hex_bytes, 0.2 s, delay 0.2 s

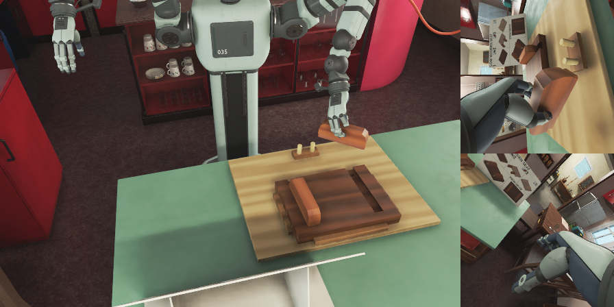R -454 441 931, 0 100 0, 2 0 -100, 81, tips 13 -10 103, 18 89 104, 3 90 105, -11 90 102. L 313 686 878, 42 87 -24, 50 0 87, 27, tips 13 -19 104, 20 -58 105, 6 -58 105, -8 -36 47. Base. Camera 798, -3 65 76, 100 5 0

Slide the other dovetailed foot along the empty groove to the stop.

80080080080080080000080080080080080080080080080080080080080D7EC7FD8F7803971DB0800800800800800800800800800800800800800800800
